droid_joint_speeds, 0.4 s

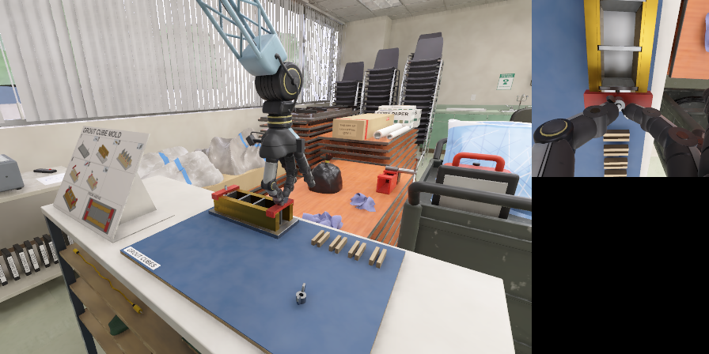R joints -11 44 -7 92 8 42 -9, 796 77 970, 4 0 -100, 98 17 4, 6, tips 0 -14 173, 30 108 170, 0 15 177, -30 109 170. Torso joints 580. Camera 338 -356 1220, 65 70 -31, 73 -68 -2

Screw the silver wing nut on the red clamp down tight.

[-0.20, 0.03, -0.28, -0.01, 0.25, 0.05, 0.83, 0.93, 0.000, -0.004, 0.003, 0.000, 0.021, -0.016, 0.000, 0.002, 0.001, 0.000, 0.020, -0.015, 0.000]
